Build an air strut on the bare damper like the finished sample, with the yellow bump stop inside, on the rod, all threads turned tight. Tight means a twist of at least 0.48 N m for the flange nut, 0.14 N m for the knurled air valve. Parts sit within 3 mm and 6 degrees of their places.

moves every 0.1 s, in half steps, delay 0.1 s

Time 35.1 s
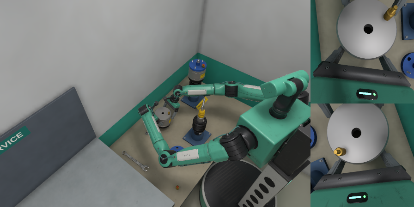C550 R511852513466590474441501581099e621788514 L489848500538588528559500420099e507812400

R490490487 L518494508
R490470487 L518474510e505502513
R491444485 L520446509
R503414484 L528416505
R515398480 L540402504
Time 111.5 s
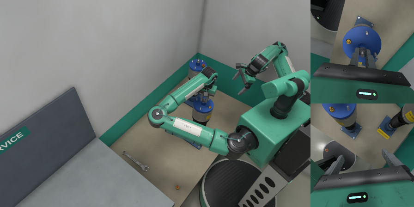C550 R615759491467594509493488599110e692738550 L564770475500600500409500542019e493737421

L503494497
hold
R502496496 L501492498
R499480497501500498500e504472495 L501472498
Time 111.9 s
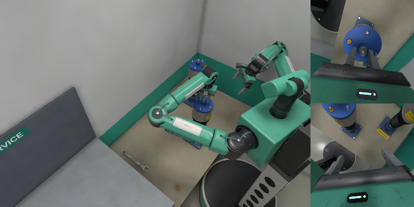C550 R616758491467594509493488599110e692738550 L564769475500600500410501543034e493737421

R500462496e510448491 L498450499501500503500
R506446492503500499500e506444490 L489442500503498503500e505452487
R515440491504500500500 L474452500506494507500e500446470
R519450491504502500500 L444484500512488512500e487474449
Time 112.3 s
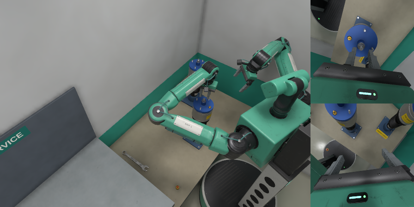C550 R616752491468594509492488599110e693729549 L563761476499600501410499543034e494731421

R519466491e517466490 L416516499519480517508e476508433
R511484494e518478493 L403542494521474517500e469530420
L401554487522472516500
R501498498 L406562480519472510500
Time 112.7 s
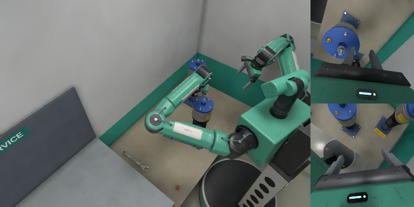C550 R619744489468594512493486599110e695722547 L545764475487598513405484527042e490729407

R501498498502500501500 L413566474517470507500
L421570467514468504500
L429574462512468498500
L434576455510468496500
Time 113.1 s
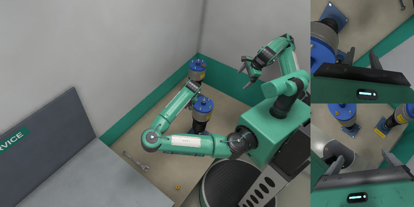C550 R619744489468594512493485599110e695721547 L529777470480596519403478506042e485740388

L438578450508468492500
L445578444508466492500
L453580441508466492500
L460580435508464492500
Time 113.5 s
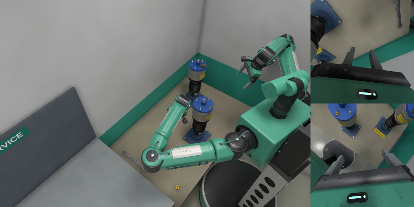C550 R619744489468594512493485599110e695721547 L515794460480596521403483481042e486749367

L464580431508464492500
L472578427508464492500
L477576425508464492500
L483576421508464492500
